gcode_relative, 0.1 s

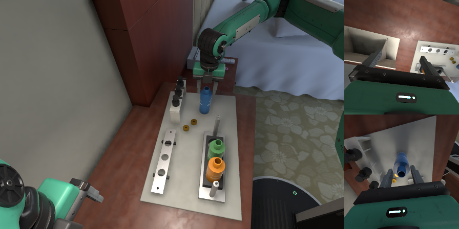R 503 -302 919, 0 0 -100, -100 -3 0, 50. L 663 251 1062, 0 0 -100, 0 -100 0, 110. Camera 472 227 1414, 22 -59 -78, -96 -26 -7

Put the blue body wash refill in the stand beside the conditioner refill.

T1 G91 G1 X0.0 Y0.0 Z0.0 A0.0 B0.0 C0.0 S10.0
